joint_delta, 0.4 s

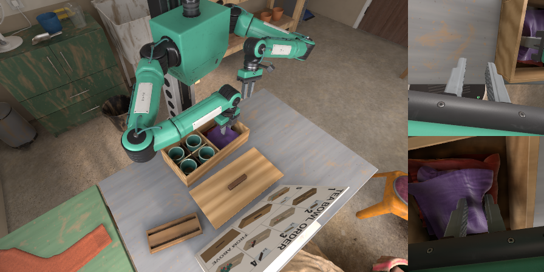R joints 81 49 -87 131 -97 90 88, 418 -175 48, -1 1 -100, 11 99 0, 24. L joints 76 23 -69 131 75 -96 92, 403 -15 142, 17 -29 -94, -21 -94 25, 28. Torso joints 498. Base. Camera 773 -667 800, -43 42 -80, 73 69 -3

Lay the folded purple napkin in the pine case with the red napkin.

R508497508504509506506503 L500501500499501500499500 B500500500
